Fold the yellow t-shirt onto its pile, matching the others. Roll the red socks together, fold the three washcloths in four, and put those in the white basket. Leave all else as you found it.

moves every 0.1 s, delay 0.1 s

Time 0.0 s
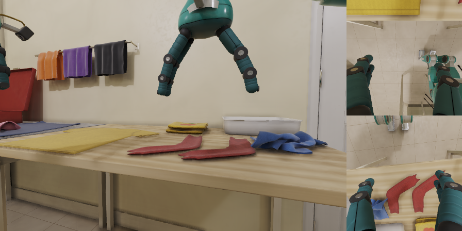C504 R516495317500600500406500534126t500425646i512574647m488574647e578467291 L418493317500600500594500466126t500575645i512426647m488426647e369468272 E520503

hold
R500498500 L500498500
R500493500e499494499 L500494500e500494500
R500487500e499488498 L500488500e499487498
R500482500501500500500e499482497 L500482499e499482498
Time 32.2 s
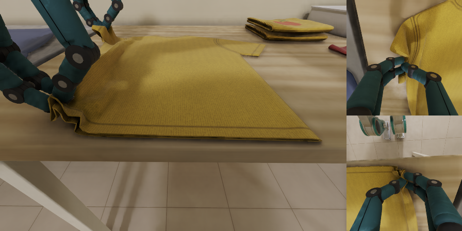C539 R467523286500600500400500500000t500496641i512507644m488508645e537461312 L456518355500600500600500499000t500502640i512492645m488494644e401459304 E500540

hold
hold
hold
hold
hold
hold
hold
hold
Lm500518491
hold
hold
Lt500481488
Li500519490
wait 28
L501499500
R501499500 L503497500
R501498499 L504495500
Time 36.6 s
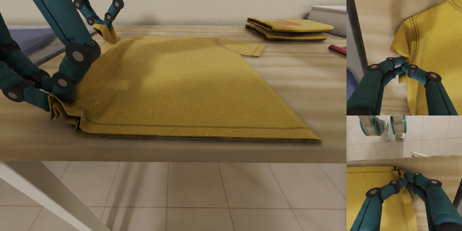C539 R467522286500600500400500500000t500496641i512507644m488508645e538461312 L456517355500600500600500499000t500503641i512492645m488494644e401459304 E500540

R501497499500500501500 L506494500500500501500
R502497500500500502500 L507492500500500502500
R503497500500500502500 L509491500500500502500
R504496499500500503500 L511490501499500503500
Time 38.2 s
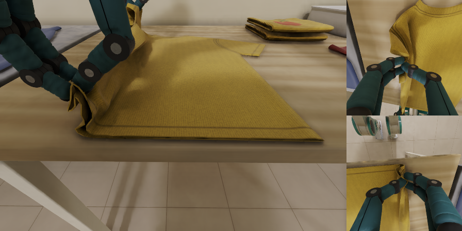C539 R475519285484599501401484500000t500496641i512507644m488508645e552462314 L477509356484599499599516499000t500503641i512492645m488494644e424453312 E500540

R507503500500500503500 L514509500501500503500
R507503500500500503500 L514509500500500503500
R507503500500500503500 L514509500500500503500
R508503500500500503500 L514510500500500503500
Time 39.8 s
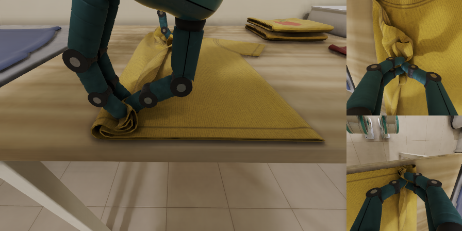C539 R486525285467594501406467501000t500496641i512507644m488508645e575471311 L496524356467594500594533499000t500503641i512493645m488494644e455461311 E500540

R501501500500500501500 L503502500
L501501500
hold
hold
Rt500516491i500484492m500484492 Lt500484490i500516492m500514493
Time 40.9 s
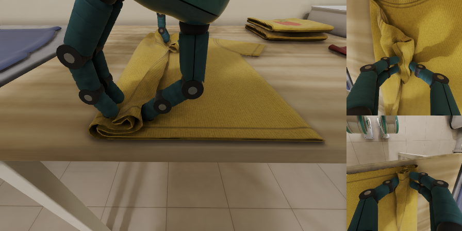C539 R486525285466594501406466501027t500477645i512521646m488521646e576471310 L497524356466594500594534499027t500522645i512479646m488479647e457461311 E500540

hold
Rt500501500
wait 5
R501498500 L501498500
R504494500500499498500 L503495501500499499500
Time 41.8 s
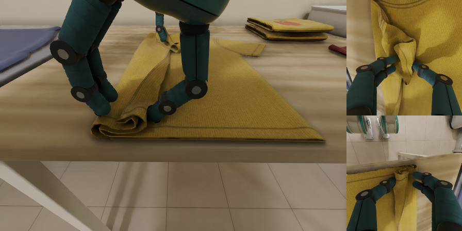C539 R486525285466594501406466501035t500474645i512526646m488526646e576471310 L497524356466594500594534499035t500526645i512475646m488474647e457461311 E500540

R507489500500499496500 L506490501500499496500
R511484500499500494500 L506485500500500494500
R515481500499500493500 L505481499500500493500
R516480501500500492500e501475501 L504480498500500492500
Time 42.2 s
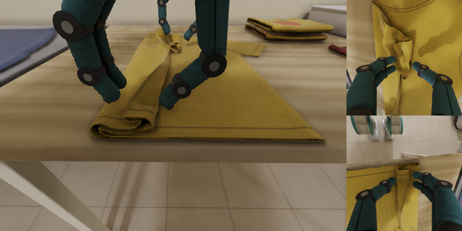C539 R490519285473596500404473500035t500474645i512526646m488526646e576467311 L499519356472596500596528500035t500526645i512475646m488474647e456459311 E500540

R518481501500500492500e503476500 L503480497500500492500
R518481502500500492500e504478499 L502480495500500492500
R519482502500500492500 L501481493500500492500
R520483502500500491500 L500481492500500492500
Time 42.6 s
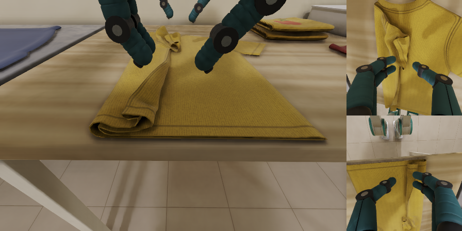C539 R498510286484599500401484500035t500474645i512526646m488526646e578456311 L501510354484599500599516500035t500526645i512475646m488474647e449455313 E500540

R521485502499500491500 L500482490499500492500
R522486503499500492500 L499482489499500492500
R519489502500500493500 L499485490499500493500
R514493502500500495500 L499489492500500495500
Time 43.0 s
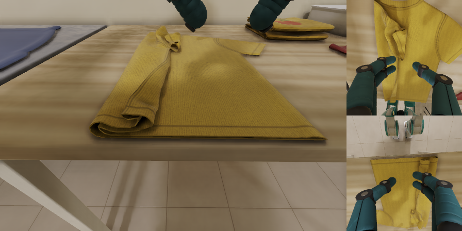C539 R508504287496600500400496500035t500474645i512526646m488526646e581449309 L501502350496600500600504500035t500526645i512475646m488474647e439452313 E500540

R508497501500500497500 L500494495500500497500
R503499501
hold
hold
R495500500t500495500i500505500m500505500 L498502503t500505500i500496500m500496500
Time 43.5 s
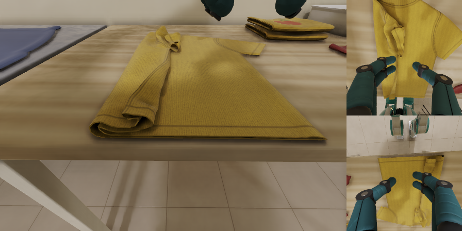C539 R511502288500600500400500500035t500474645i512526646m488526646e583447308 L501500348500600500600500500035t500526645i512475646m488474647e436451313 E500540

R490501501t500487500i500512500m500512500 L496504507t500513500i500487500m500487500
R483503502m500512500 L494507512t500517500i500483500m500483500
R477505502 L492509516
R475507502 L491511518
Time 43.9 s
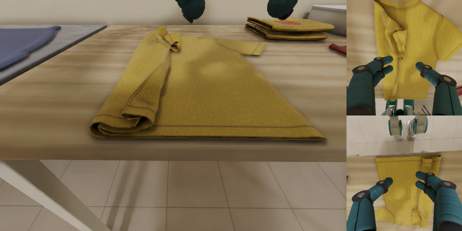C539 R507503288500600500400500500053t500464645i512534646m488534647e578447310 L500501351500600500600500500054t500537645i512465646m488465647e436452313 E500540

R476509501 L492513517
R479511501 L494515515
R483512501 L495515513
R487513501 L496516510
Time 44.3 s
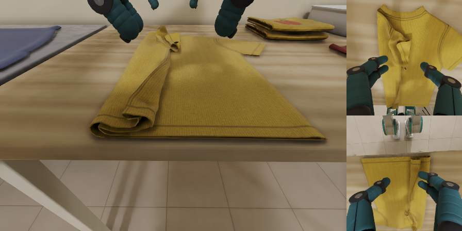C539 R496508289500600500400500500059t500461645i512537646m488538646e565451313 L496508359500600500600500500069t500544645i512458646m488458647e437456313 E500540

R490515501 L498517507
R493516501 L499518505
R496518500 L500519504
R497520499e499509501 L501520503
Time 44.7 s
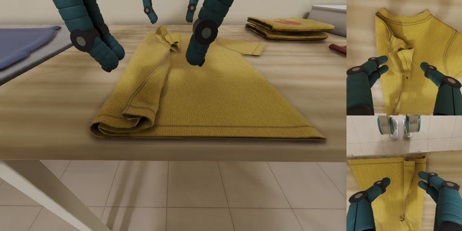C539 R492513289500600500400500500059t500461645i512537646m488538646e562454314 L495514362500600500600500500069t500544645i512457646m488457647e438459313 E500540

R498520499 L501519502
R499516499 L500514501
R500511499 L500510500
L500505500
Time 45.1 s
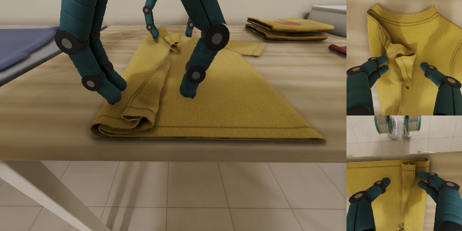C539 R491522288500600500400500500059t500461645i512537646m488538646e561459314 L495523362500600500600500500069t500544645i512457646m488457647e439463313 E500540

R500501500
R500500500
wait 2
R501500500 L501499500
R502500500 L503499500
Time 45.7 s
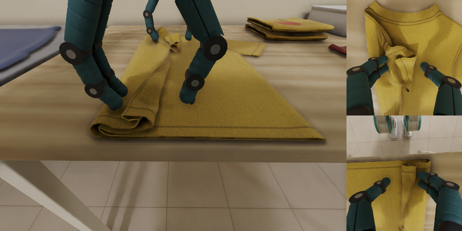C539 R491523288500600500400500500059t500461645i512537646m488538646e561460314 L495524362500600500600500500069t500544645i512457646m488457647e439464313 E500540

R503500500 L505500500
R505500500 L507500500
R507501500 L508500500
R507501500 L510500500
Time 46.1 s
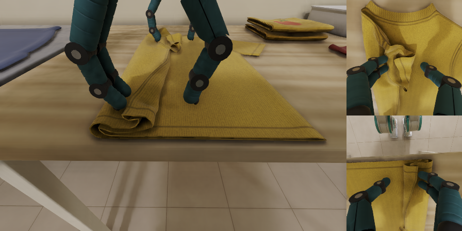C539 R492523288500600500400500500059t500461645i512537646m488538646e562460314 L497524363500600500600500500069t500544645i512457646m488457647e441464313 E500540

R508501500 L512501500
R509500500 L512501500500499500500
R509501500499501500500 L513500500
R508501500 L513500500
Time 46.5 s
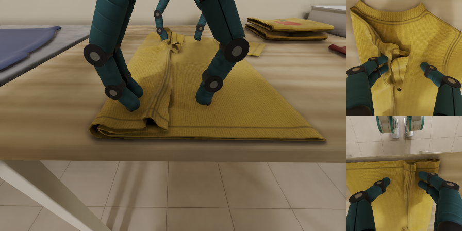C539 R496523288500600500400500500059t500461645i512537646m488538646e566460313 L502524363500600500600500500069t500544645i512457646m488457647e446464313 E500540

R508501500500500500500 L513500500
R507501500 L513501500
R507501500 L513501499
R507501500 L513501499
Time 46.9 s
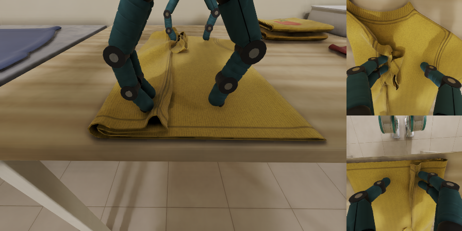C539 R499524288500600500400500500059t500461645i512537646m488538646e570460313 L508524363500600500600500501069t500544645i512457646m488457647e453463312 E500540

R507501500 L513501500
R507501500 L513502499
R507501500 L513502499
R507501499 L513501500
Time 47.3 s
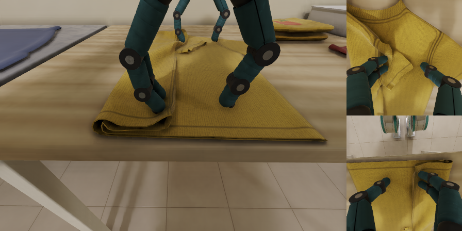C539 R502524288500600500400500501059t500461645i512537646m488538646e573460312 L513525362500600500600500500070t500544645i512457646m488457647e460463310 E500540

R508501499 L513501500
R508501500 L513501499
R508501500 L514501500
R508501500 L514501500
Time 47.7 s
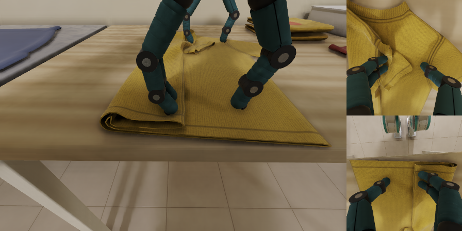C539 R506525288500600500400500501059t500461645i512537646m488538646e577460311 L519525362500600500600500500070t500544645i512457646m488457647e468463307 E500540

R508501500 L511501499
R507501500 L507501499i500500501m500501500e532500482
R504500500 Le526499485
R502500500 L501502498
